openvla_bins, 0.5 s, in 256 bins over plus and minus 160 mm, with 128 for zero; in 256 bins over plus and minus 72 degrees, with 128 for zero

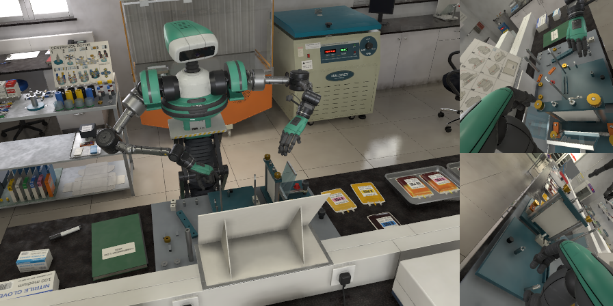R -95 150 1800, 18 91 37, 98 -20 3, 35, tips 15 22 124, 24 72 125, 6 72 125, -10 40 66, -22 39 60. L 256 -29 1699, 4 85 52, 74 -38 55, 96, tips 15 12 123, 21 -106 124, 4 -106 125, -13 -107 122, -28 -104 102. Base. Camera 1187, -4 -85 -52

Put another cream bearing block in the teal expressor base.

28 143 140 129 134 126 94 128 128 128 128 128 128 128 128 128 128 128 128 128 128 128 128 128 128 128 128 128 255 128 128 128 128 128 128 128 128 128 128 128 128 128 128 128 128 128 128
